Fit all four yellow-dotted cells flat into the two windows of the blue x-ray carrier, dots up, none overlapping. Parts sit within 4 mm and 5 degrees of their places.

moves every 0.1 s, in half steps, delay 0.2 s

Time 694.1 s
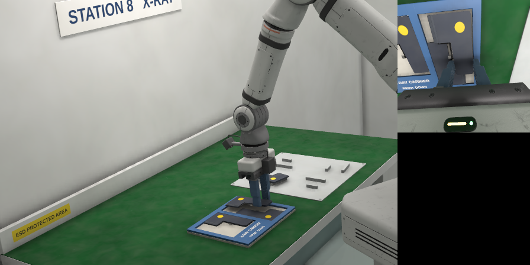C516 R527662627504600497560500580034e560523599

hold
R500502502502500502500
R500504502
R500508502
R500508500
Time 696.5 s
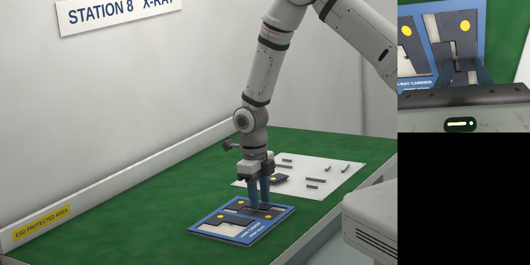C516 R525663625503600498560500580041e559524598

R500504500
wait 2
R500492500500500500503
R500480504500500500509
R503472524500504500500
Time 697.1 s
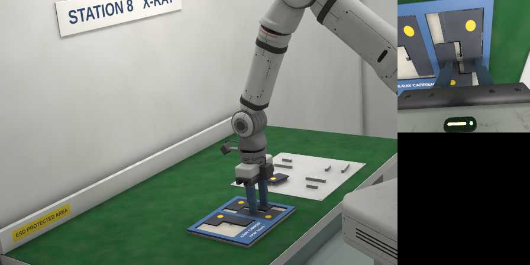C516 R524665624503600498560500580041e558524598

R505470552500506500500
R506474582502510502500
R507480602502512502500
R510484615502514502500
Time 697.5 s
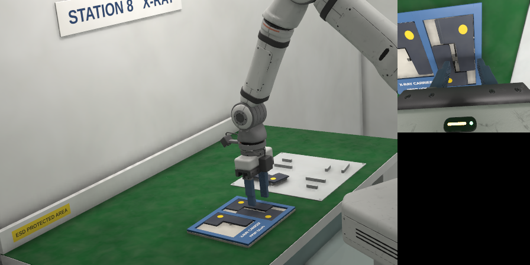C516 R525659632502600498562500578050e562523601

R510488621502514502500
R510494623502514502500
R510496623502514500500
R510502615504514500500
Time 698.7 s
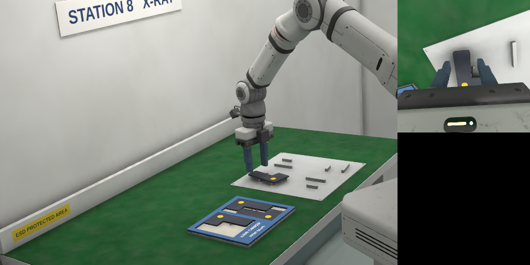C516 R529659684500600500577500563050e569541624

R494528496500500500493
R496526498
R500514498500500500484
hold
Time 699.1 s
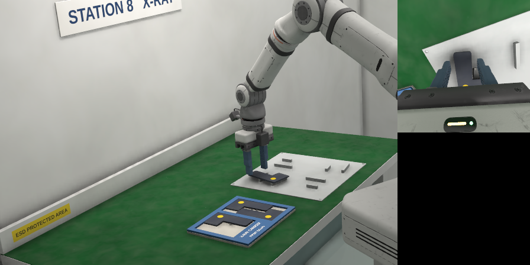C516 R528662683500600500577500563046e568543625

hold
R500500500
R500498500500500500495
R500490500
R498480496
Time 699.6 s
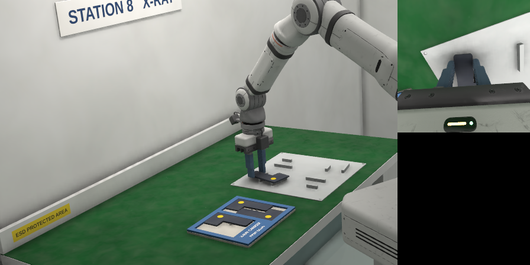C516 R528664683500600500577500563035e567544625

R489474477500498502500
R476474453500496502500
R464478424502494500500
R455482404502492500500
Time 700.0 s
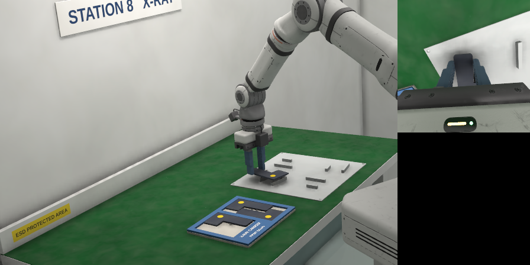C516 R527661681499600500577500564034e568541623

R449486391500490500500
R445490389500490502500
R445494387500490502500
R445496385500490502500
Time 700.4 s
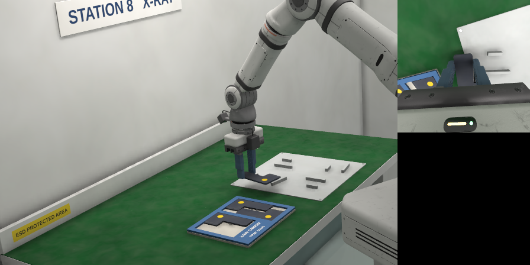C516 R518657663499600502574500568034e563533613

R445498385502490502500
R445502387502490502500
R445506387500488502500
R445508387500488502500
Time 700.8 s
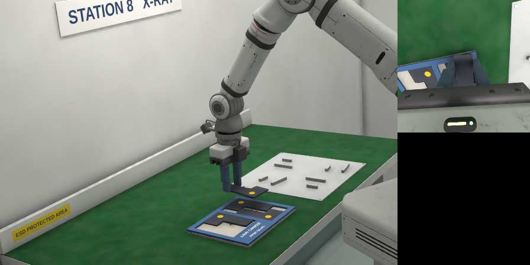C516 R507656639497600503568500573034e556527600

R449510395500490502500
R454514408500492502500
R465520430500494502500
R478522451
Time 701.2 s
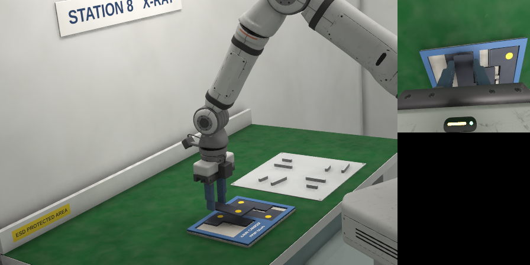C516 R495658613496600504562500579034e547527585

R489514475
R496504492
R500500500
hold
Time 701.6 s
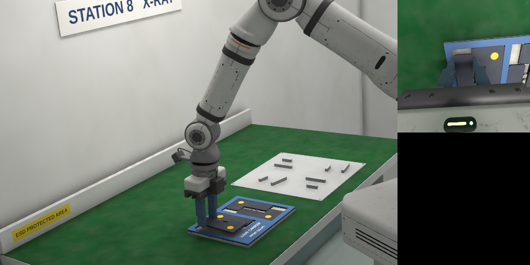C516 R491662604495600504560500580034e544528581

hold
R500502500
R500504498
R500506498
R500508498
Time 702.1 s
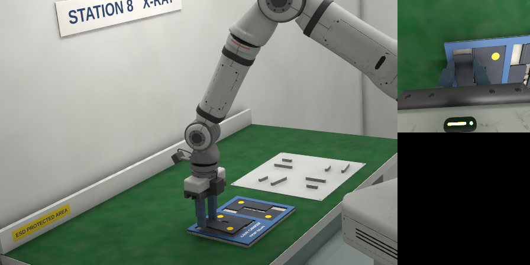C516 R490663604495600503560500580034e544529582

R500508500
R500506500
hold
R500502500500500498510
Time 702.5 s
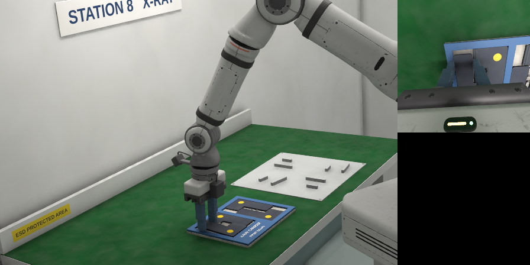C516 R490664604495600503560500580034e543530582

R500500500500500498507
R500500500
hold
hold
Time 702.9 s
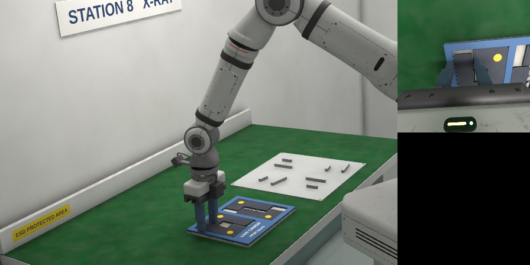C516 R490665604496600503560500580043e543530582

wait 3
R500490500500500500503
R504478500500500500540
R522456503500500500540
R546438504498500500540
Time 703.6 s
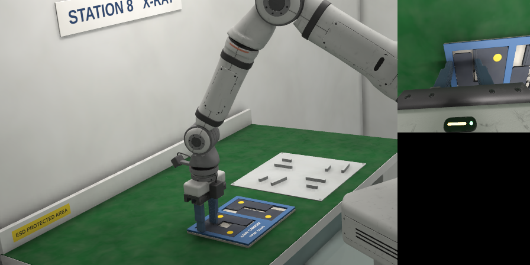C516 R490664604496600503560500580041e543530582

R570424507498500498540
R588422510498500496540
R592428510498500496535
R586440510496500496500
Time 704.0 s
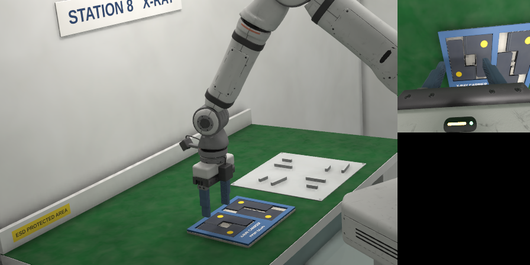C516 R499652605496600503560500580075e552519581

R568464507
R546486506498500496500
R522498503
R508500500
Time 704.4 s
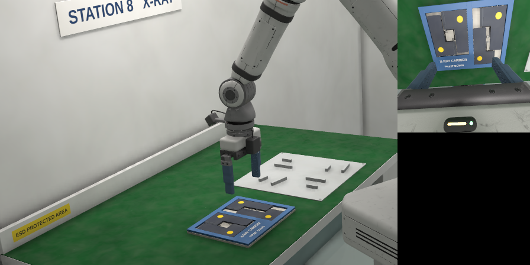C516 R517640607498600501560501580110e568507579

hold
hold
hold
hold
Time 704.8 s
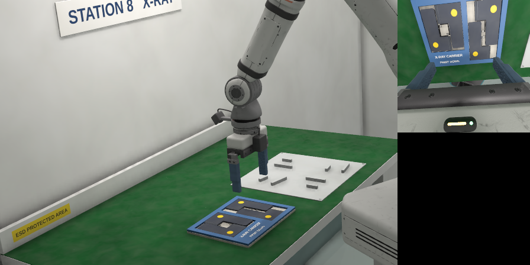C516 R519640608499600500560500580110e568507579

hold
hold
hold
hold
